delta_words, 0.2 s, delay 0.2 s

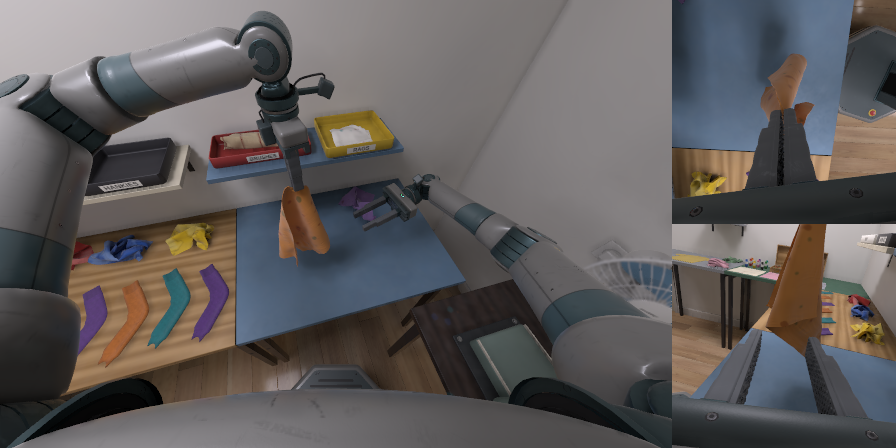R 83 563 455, -89 16 -43, -44 0 90, 49. L -91 356 399, 3 100 2, 45 0 -90, 2. Base. Head 0 52. Camera 807, 0 79 62, 100 0 0

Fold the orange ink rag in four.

R left 13 down 3 near 1 tipnear 1 ccw 1 tipleft 3 L up 36 near 3 tipnear 1 tipleft 1 close 2 B500500500 E500500
